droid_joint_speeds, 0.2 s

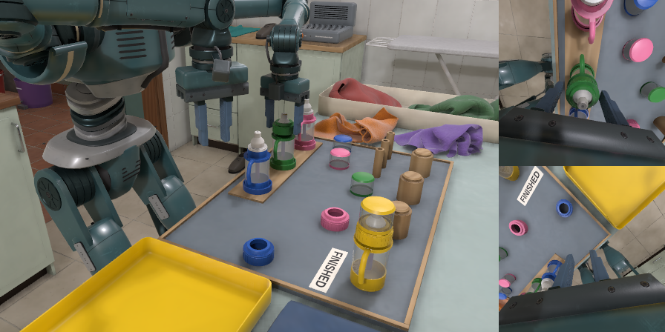R joints 111 42 -104 121 -77 83 -70, 369 -138 1016, 0 -1 -100, -56 -83 1, 30. L joints 91 55 -102 127 -96 81 154, 351 195 922, 0 0 -100, 99 -15 0, 68. Torso joints 403. Base. Camera 755 -716 1291, -43 79 -43, 88 48 0

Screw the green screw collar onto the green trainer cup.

[0.00, 0.00, 0.00, 0.00, 0.00, 0.00, 0.00, 0.73, 0.00, 0.00, 0.00, 0.00, 0.00, 0.00, 0.03, 0.60, -0.001, 0.000, 0.000, 0.00]
